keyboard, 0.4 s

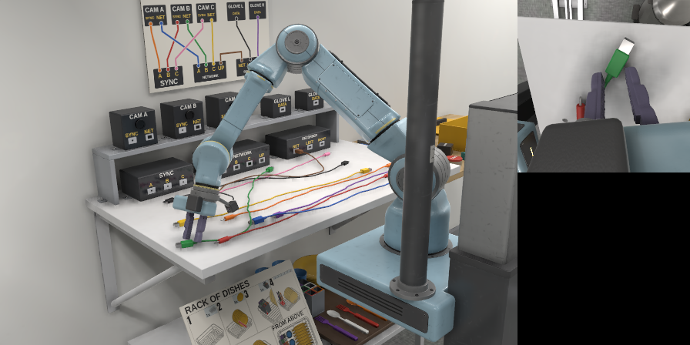R -166 519 1151, -23 91 -35, -82 1 57, 24. Base. Camera 1401, -1 30 95, 100 4 0

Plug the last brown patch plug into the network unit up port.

> a1 r22 w1
